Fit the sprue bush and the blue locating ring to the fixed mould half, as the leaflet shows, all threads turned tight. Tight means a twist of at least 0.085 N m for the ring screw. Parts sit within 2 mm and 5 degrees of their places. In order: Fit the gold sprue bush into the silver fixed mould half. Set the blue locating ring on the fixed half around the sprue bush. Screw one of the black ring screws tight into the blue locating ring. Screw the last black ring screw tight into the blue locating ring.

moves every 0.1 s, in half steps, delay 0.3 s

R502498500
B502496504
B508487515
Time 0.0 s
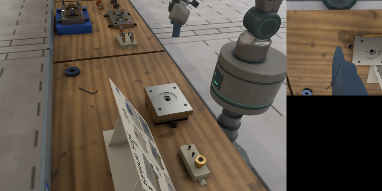C539 R543614501500600501499501400090e622498510

B516475529
B524464543
B530455553
B534450559
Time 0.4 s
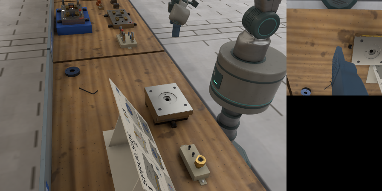C539 R542614501500600501501501400090e621498512

B535449561
B534451559
B530456553
B524464542
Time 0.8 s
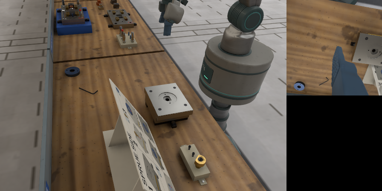C539 R531614504500600501517501401090e609498525

B516476528
B507489513
hold
hold
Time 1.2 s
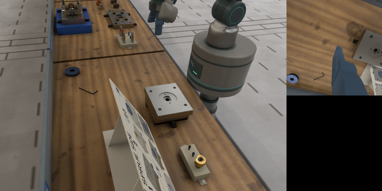C539 R522614504500600501529501404090e595498537

hold
hold
hold
hold
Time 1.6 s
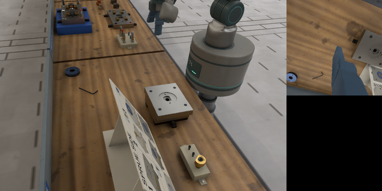C539 R522614504500600501532501405090e593498538

hold
R509504481500500500462
R515510458500498500500
R524518429500494500500
R529522410500492500500
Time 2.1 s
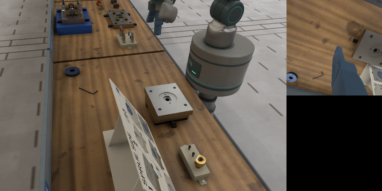C539 R521614504500600501531501405090e593498538

R536526396500490500500
R539528389498488500500
R539530387498484500500
R538530385496484499500
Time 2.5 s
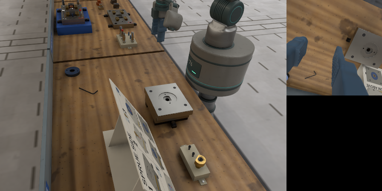C539 R525618491500600502535501406052e590499533

R539530387496482499500
R539528387496482499500
R539528387498482500500
R538528385498480500500
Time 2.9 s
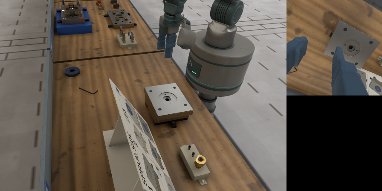C539 R533624467500600502544502410052e586503521

R537530387496480499500
R539530387496480499500
R539528389496480499500
R539528387496480499500
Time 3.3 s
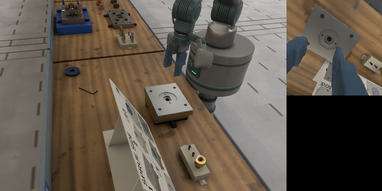C539 R540631443500600502555502417052e583509505

R537528387496482499500
R537530387498482500500
R537528387498482500500
R537528387496482499500
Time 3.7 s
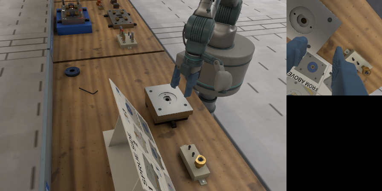C539 R548637419500600501567501425052e583519489

R537528387496484499500
R537528391498486500500
R535528398498488500500
R531528410496490499500
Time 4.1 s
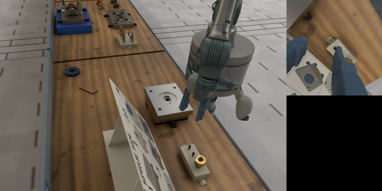C539 R555644395500600501575501434052e584533473

R524534431496492499500
R516538452
R508538475498496502500
R503530492
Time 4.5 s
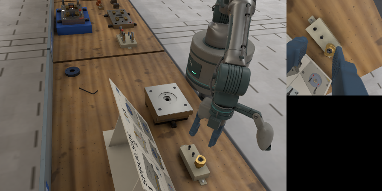C539 R562651374500600501581501441052e587552459

R502516500
R499504504
hold
hold
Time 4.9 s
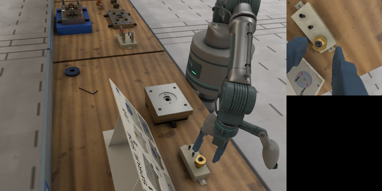C539 R564659367500600501583501444052e588564454

hold
hold
R503494505
R503492505
hold
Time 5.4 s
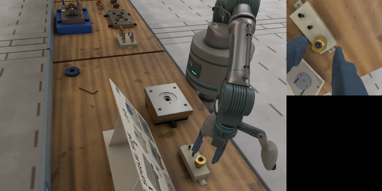C539 R564660367500600500583501444052e587564454

R501496504
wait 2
R488508508498500500497
R480520513
R480534513500500498500
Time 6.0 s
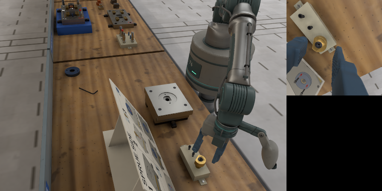C539 R564659367500600500583500444052e588563454

R491540507
R497538504
R501526504
R501510504
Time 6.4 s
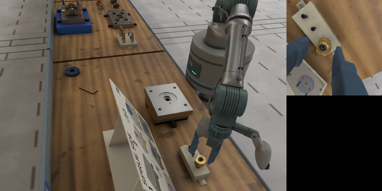C539 R561662368500600500583500444049e585564454

hold
hold
R499498506500500502460
R497498508500498502460
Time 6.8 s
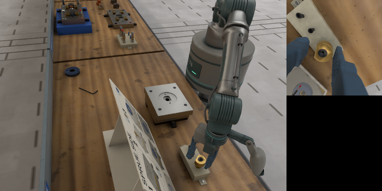C539 R561670368501600500583500444049e585568453

R497498506500498500460
R499496504500500500460
R502498502500500500490
R502498502498500500490
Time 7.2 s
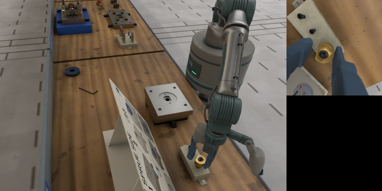C539 R560670369500600500583500444043e585567453

R502496502498500500490
hold
hold
hold
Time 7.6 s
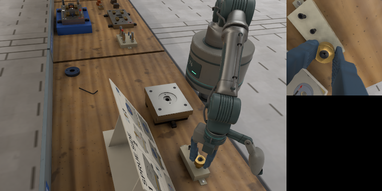C539 R560670369500600500583500444032e585568453

R502484502
R502470502
R501454504
R501442504500502500500
R500426510500512500500
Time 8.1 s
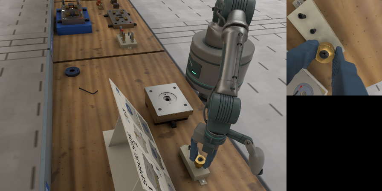C539 R560670369500600500583500444032e585567454

R494412521500528500500
R481422554500548500500
R467442586502566500500
R458464604502578500500
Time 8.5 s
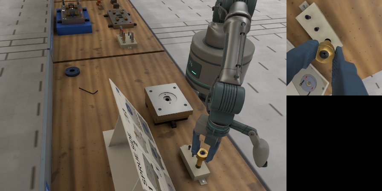C539 R560659369500600499581499442032e585560456

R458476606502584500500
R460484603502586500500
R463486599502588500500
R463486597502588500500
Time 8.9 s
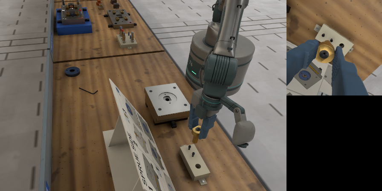C539 R554647384500600499548499412032e583542467

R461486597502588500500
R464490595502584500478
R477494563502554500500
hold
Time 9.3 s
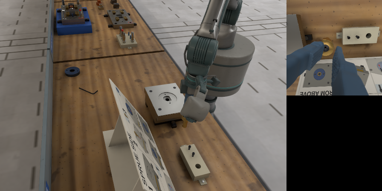C539 R546644405500600499487499401022e580529479

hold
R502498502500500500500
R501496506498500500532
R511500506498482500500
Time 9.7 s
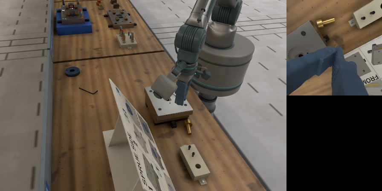C539 R541643418500600499449499414000e578523486

R526510502498456502500
R536516502495436503500
R536516504496428501500
R532512503496424501500
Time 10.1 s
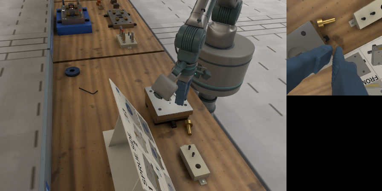C539 R541643418500600499452499412017e579523486

R530512503494424499500
R530512503494424499500
R528510505494424499500
R528512505496424497500
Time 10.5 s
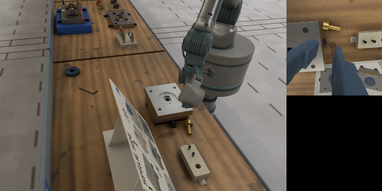C539 R548647418500600496501496400032e581522486

R528514505496422497500
R526518502497422495500
R524518504497424495500
R519524505497424495500
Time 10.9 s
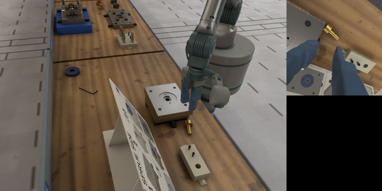C539 R554650418504600494553493416032e582522486

R515528505497424495500
R512538504499428496500
R508546503499434496500
R505554505498454498500
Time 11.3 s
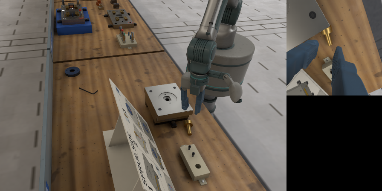C539 R559655418510599495590489457032e582524483

R501556504500480500500
R501550504
R500538502
R502522502
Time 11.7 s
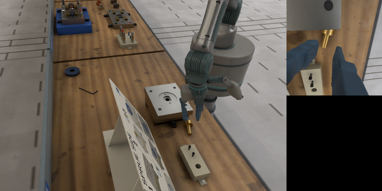C539 R560665418514599500599486501032e579531477

hold
R502498502
hold
R500498502500500500495
